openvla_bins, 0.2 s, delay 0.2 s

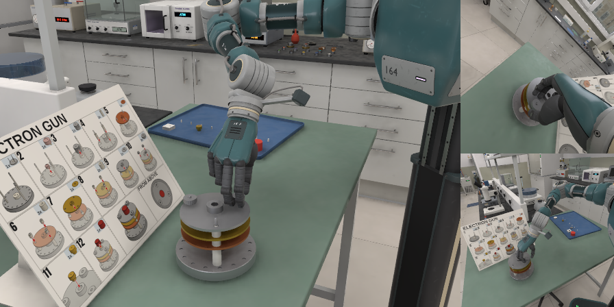R 20 75 816, 2 92 40, -37 38 -85, 32, tips 15 23 125, 24 71 125, 6 71 125, -10 40 66, -22 40 59. Base. Camera 523, -1 -91 -41

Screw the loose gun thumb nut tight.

128 128 129 129 83 107 82 128 128 128 128 128 128 128 128 128 128 128 128 128 127 129 128 128 128
